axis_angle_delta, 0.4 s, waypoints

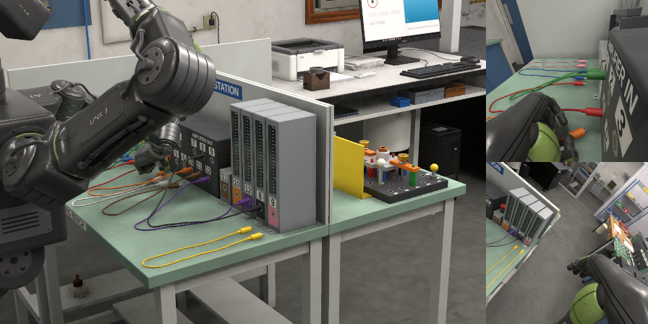R 302 -166 440, 0 0 -100, 100 0 0, 96, tips 15 -12 123, 21 106 124, 4 106 125, -13 107 122, -28 104 102. L 590 540 22, 41 33 -85, 50 -86 -9, 7, tips 18 -31 106, 18 -63 108, 6 -43 74, -10 -40 66, -22 -39 60. Base. Camera -263 -1325 710, 50 81 -31, 85 -53 -3

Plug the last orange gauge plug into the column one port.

right position: 0.0 0.0 0.0; rotation: 0.93 0.36 -0.02 0.1
left position: 0.8 0.5 -2.2; rotation: 0.92 0.39 -0.04 2.0; gripper: 0.7; thumb: 0.0 0.0 0.0; index: -0.1 0.0 0.0; middle: -0.1 0.0 0.0; ring: 0.0 0.0 0.1; little: 0.0 0.0 0.0
base: 0.0 0.0 0.0
